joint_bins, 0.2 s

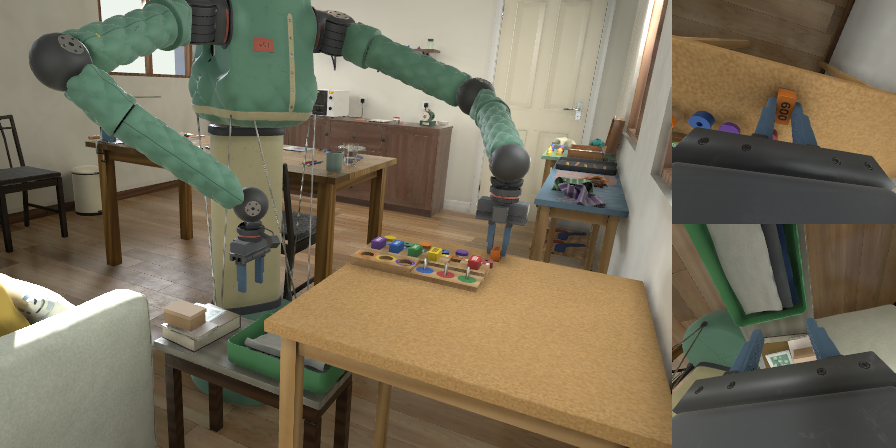R joints 72 45 -122 109 -123 54 45, 567 -223 641, 0 0 -100, 56 -83 0, 60. L joints 66 36 -84 73 74 -76 -18, 907 271 784, 0 1 -100, 82 58 0, 21. Torso joints 759. Base. Camera 1693 -609 1151, -84 47 -28, 47 88 5

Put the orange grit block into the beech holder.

128 128 128 128 128 128 128 138 129 129 128 129 128 127 128 38 128 128 128 128
